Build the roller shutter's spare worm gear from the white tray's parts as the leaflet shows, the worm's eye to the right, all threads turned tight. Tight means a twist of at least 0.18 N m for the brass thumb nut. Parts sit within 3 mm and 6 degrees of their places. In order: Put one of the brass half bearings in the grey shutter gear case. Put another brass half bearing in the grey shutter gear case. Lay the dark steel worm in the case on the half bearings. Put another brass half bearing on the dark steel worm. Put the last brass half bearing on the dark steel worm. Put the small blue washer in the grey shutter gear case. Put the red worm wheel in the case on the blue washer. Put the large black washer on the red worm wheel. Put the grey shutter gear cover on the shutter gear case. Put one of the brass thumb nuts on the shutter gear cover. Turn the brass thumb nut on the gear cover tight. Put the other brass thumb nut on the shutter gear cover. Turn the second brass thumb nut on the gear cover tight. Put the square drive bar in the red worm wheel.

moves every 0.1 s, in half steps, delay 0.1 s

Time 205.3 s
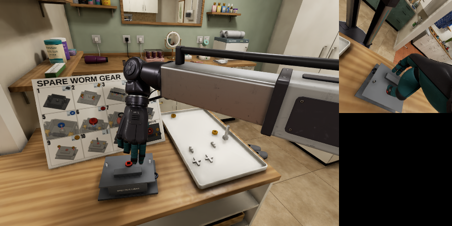C530 R478583344488599509505510401038t514521622i524574623m506575623r491531578l481532570e500530352

R582488564510524523500
R583492565510528519500
R583494566508530515500
R582496568503530511500
R583498569501532507500
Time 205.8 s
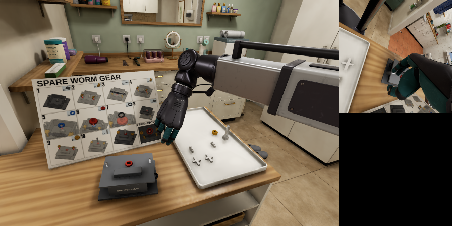C530 R499580362472593523478517404038t514521622i524574623m506574623r491531578l482532570e533527359

R583500569498532504500
R582500568496532500500
R579504569491532495500
R579506569486530493500
R577508568483528489500
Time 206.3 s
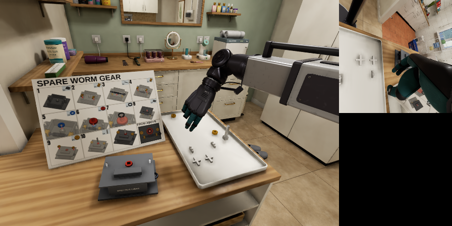C530 R521580380477593527450513414038t514521622i524574623m506574623r491531578l482532570e556528371

R574508566480526487500
R570510564476524485500
R570514564474522484500
R566524560476518485500
R556532552479514489500
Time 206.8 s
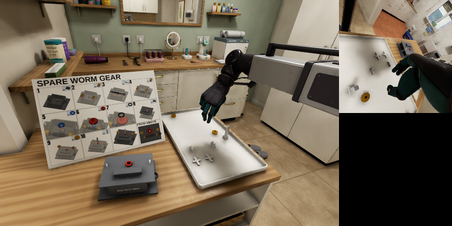C530 R542583398493599511432503427038t514521622i524574623m506574623r491531578l482532570e570531391

R539534537486512493500
R521530520494508494500
R508520506
R504508502498500499500
hold
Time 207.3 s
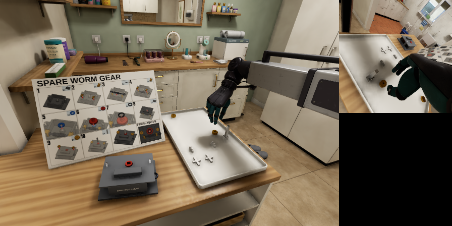C530 R550591406500600500425500433038t514521622i524574623m506574623r491531578l482532570e576539403

hold
hold
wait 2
R503514499
R501530498
R500546500
